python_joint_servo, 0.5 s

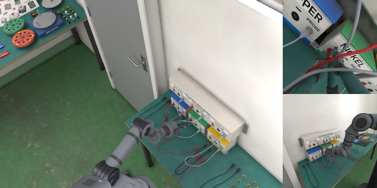R joints -22 94 83 85 37 -60 101, 323 -555 863, 0 -89 -47, 0 -47 89, 15. Torso joints 843. Base. Camera -430 100 2564, 53 -27 -80, -60 -79 -14
arm.servo_j([-0.386, 1.635, 1.449, 1.484, 0.648, -1.040, 1.767])
arm.gripper.move(0.015)
torso.move(0.843)
base.move(0.000, 0.000, 0.000)

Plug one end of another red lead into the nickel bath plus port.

arm.servo_j([-0.395, 1.640, 1.451, 1.487, 0.658, -1.051, 1.771])
arm.gripper.move(0.000)
base.move(0.000, 0.000, 0.001)
